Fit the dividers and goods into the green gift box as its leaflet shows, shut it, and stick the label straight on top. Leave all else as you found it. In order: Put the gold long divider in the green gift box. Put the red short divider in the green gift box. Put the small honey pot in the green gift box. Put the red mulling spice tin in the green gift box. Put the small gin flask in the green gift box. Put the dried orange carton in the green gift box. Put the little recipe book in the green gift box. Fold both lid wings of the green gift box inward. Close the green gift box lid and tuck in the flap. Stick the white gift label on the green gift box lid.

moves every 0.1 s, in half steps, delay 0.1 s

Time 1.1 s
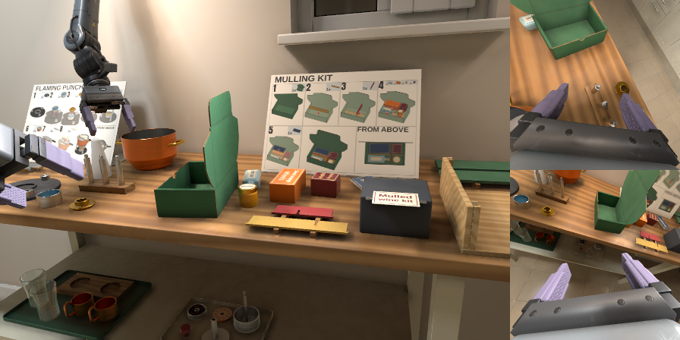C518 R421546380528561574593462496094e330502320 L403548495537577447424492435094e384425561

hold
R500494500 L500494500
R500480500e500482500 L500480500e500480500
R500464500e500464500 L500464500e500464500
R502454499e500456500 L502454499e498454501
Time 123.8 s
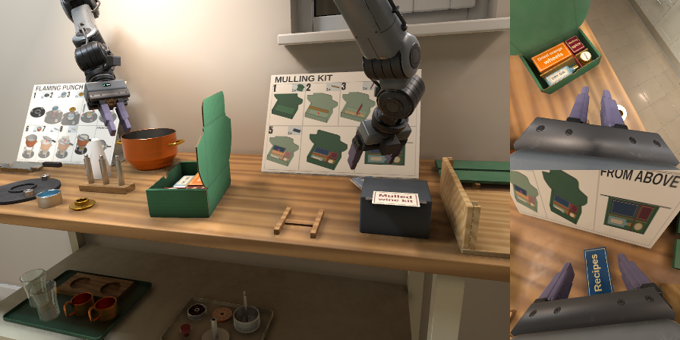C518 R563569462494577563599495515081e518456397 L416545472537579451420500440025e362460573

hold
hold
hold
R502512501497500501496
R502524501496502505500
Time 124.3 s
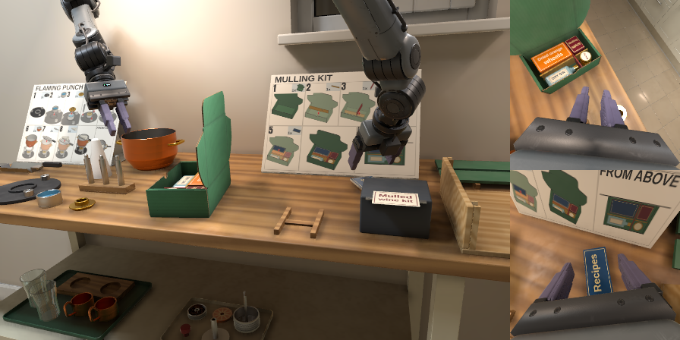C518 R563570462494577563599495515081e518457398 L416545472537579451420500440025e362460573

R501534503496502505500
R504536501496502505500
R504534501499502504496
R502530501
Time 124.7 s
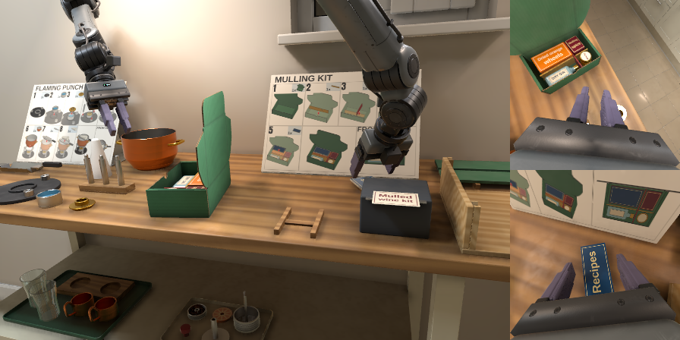C518 R564577462492579561599500514073e513465410 L416545472537579451420500440025e362460573

R498526499500500500496e464540551
R496518501e461536546
R497508501e473522529
hold
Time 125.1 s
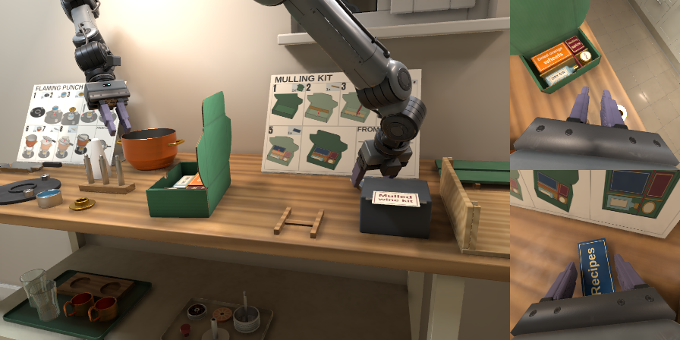C518 R563582462491578561599500514069e506473419 L416544472537579451420500440025e362460573

hold
R502500501498500499496
hold
R499500502500500500496
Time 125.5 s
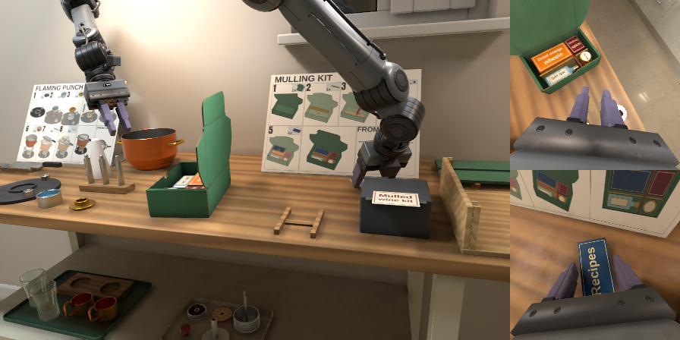C518 R563582462492579561599500514065e506472420 L416545472537579451420500440025e362460573

hold
R500500500500500500496
hold
R500500500500500500496
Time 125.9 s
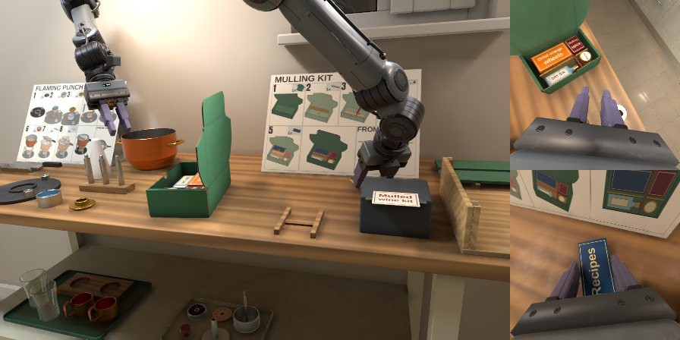C518 R563582463492579561599500514057e506472420 L416545472537579451420500440025e362460573

hold
R500500500500500500496
hold
R500500500500500500505
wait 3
R503486497
R503466497
R503442497
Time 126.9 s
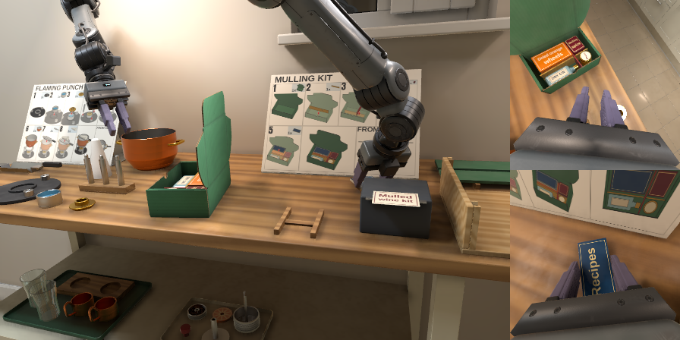C518 R563580462492579561599500513057e513466410 L416545472537579451420500440025e362460573

R489434501e537434407
R467436497500500500500e520444401
R444446490501502498500
R420456486503504499500
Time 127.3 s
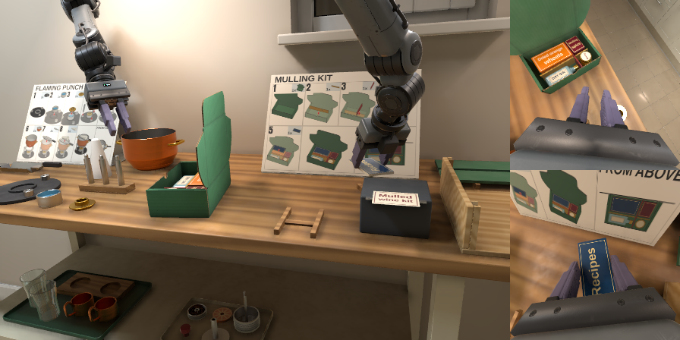C518 R559566462493579560599499513057e518453388 L416545472537579451420500440025e362460573

R404460485503504499500
R398464478501504498500
R399468468501504498500
R403476455
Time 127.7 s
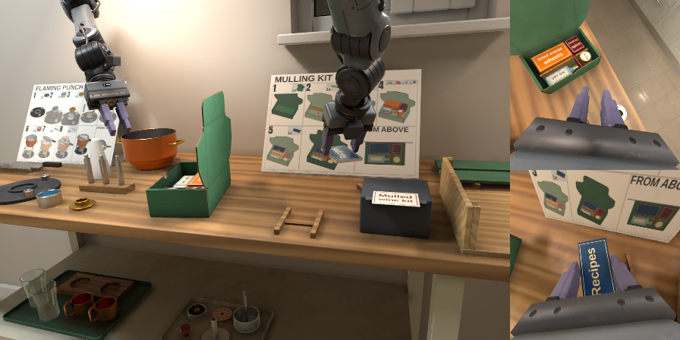C518 R538558457497579561600497509057e515443370 L416545472537579451420500440025e362460573

R408484440499500502500
R417492428497500501500
R423496422497500501500
R426500418497500503500
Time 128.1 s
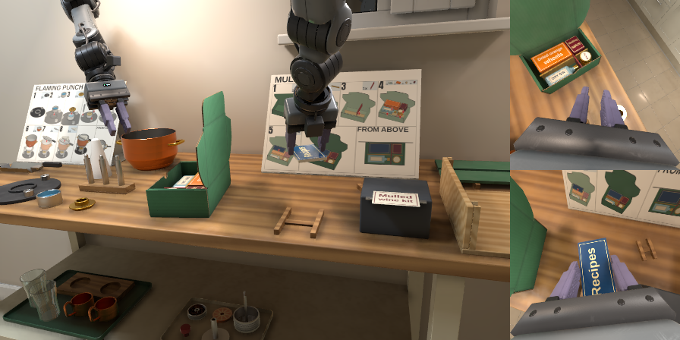C518 R519555442498580560600497508057e510435358 L416545472537579451420500440025e362460573

R427502415497500503500
R427500415497500503500
R427500415497500503500
R425502420497500503500
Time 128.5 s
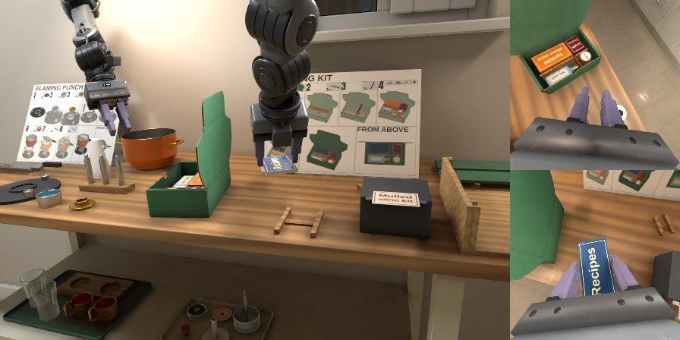C518 R503555424496582557600499508057e506428351 L416545472537579451420500440025e362460573

R420502425497498503500
R407502437494498504500
R401502450492498504500
R394502471492496506500
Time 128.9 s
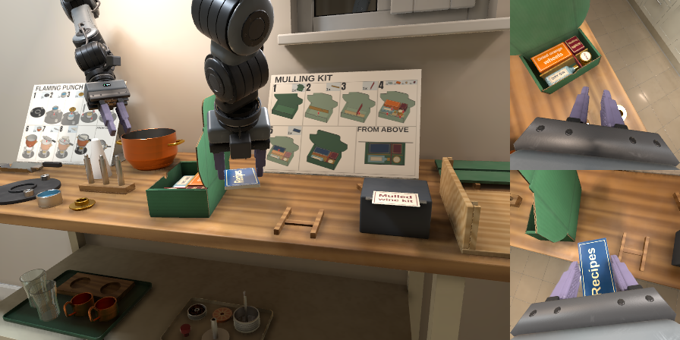C518 R484555408493584554600502509057e503426348 L416545472537579451420500440025e362460573

R391500487491496508500
R389502503491496508500
R392502521492496506500
R404504546492498504500
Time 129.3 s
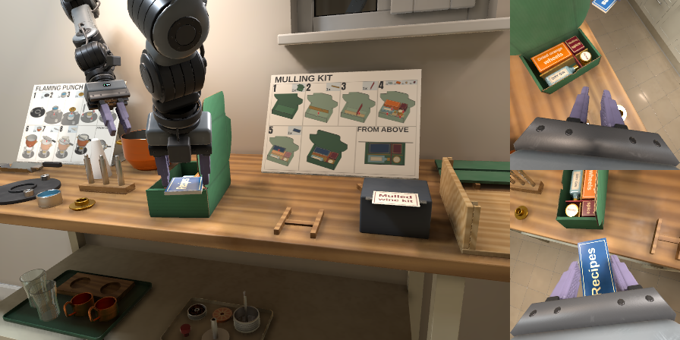C518 R459555406488587548599508512057e501433348 L416545472537579451420500440025e362460573

R424506569493500502500e496572526
R453506590496502499500e502572537
R482506604499504497500
R499508609500506494500
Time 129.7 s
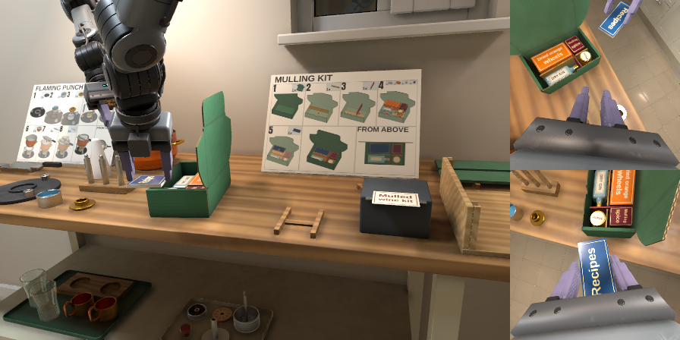C518 R445556423488588545599508511057e501449356 L416544472537579451420500440025e362460573

R511508611501508490500
R521508606506510489500
R530510601509512486500
R537512597513516481500
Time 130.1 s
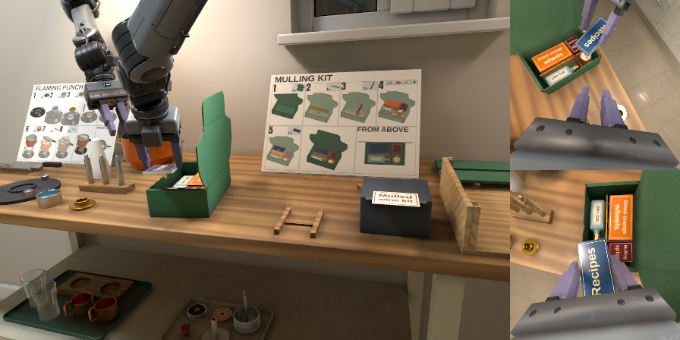C518 R448559447497588548600501504057e499463366 L416545472537579451420500440025e362460573

R538510593516518478500
R539508580514516477500
R537508567513514479500
R530506550511512485500
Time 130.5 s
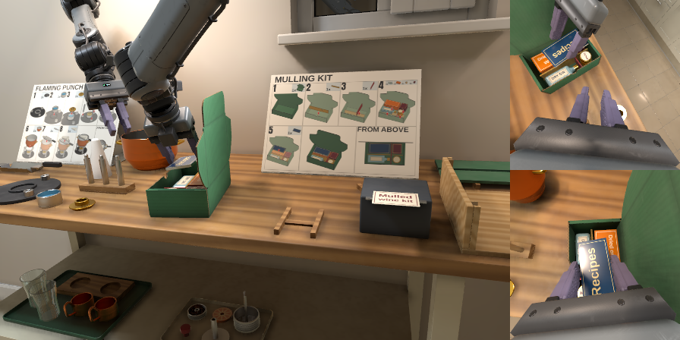C518 R457561466517581556599485491057e492475375 L416545472537579451420500440025e362460573

R518504534508508490500
R509502516504504495500
R503500505501502498500
R500500500
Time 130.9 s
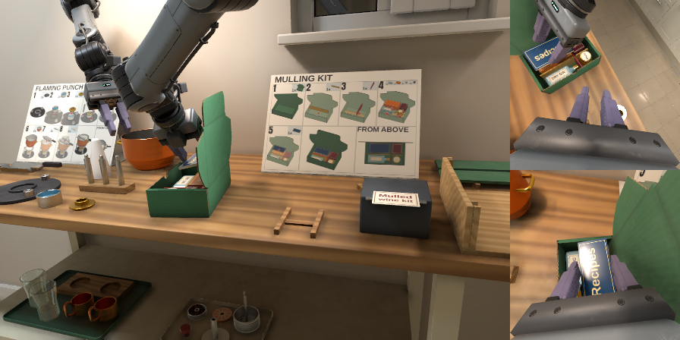C518 R460562473525577559597480485057e490479378 L416545472537579451420500440025e362460573

hold
hold
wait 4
R509512499
R518524497
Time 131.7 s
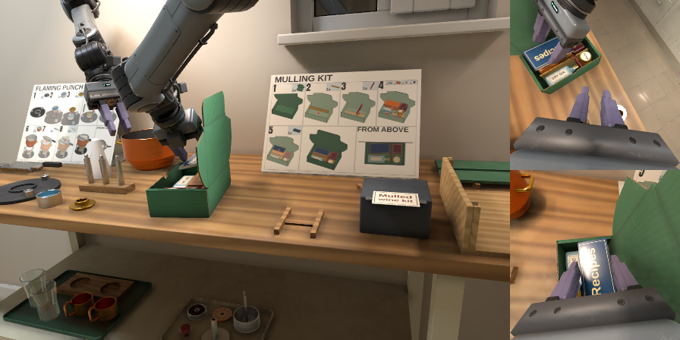C518 R460562473525577558597480485057e490479379 L416545472537579451420500440025e362460573

R518526497
R511524497
R506524500
R502522501500500500510
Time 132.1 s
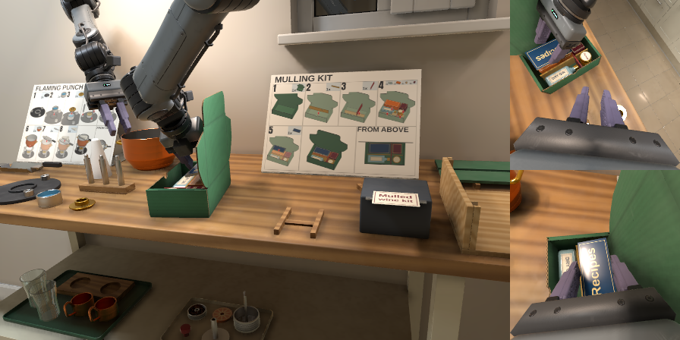C518 R464568472525577558597479485057e490479379 L416545472537579451420500440025e362460573

R498512499500500500509
R496504499
hold
hold
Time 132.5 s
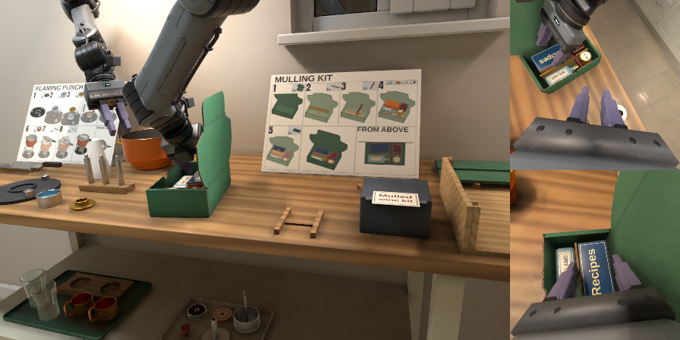C518 R463570472525577558597479485066e489479380 L416545472537579451420500440025e362460573

hold
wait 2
R497486501
R494472500
R491462501
